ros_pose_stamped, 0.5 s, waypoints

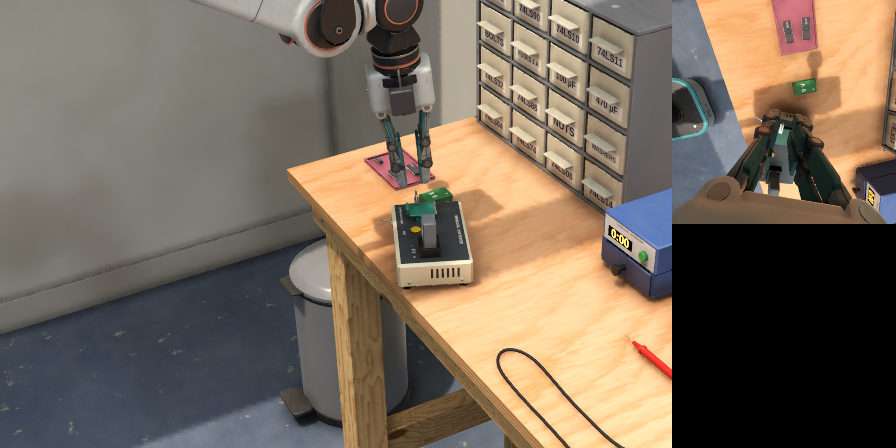R 39 -820 104, 0 -10 -100, -41 -91 9, 19. Camera -1192 -189 869, 79 -32 -53, -42 -90 -7
pose: {position: {x: 0.0392, y: -0.8201, z: 0.1044}, orientation: {x: 0.977, y: -0.209, z: 0.010, w: 0.048}}
gripper: {position: 0.0190}

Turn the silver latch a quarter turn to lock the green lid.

pose: {position: {x: 0.0399, y: -0.7822, z: 0.1530}, orientation: {x: 0.953, y: -0.204, z: 0.043, w: 0.220}}
gripper: {position: 0.0960}
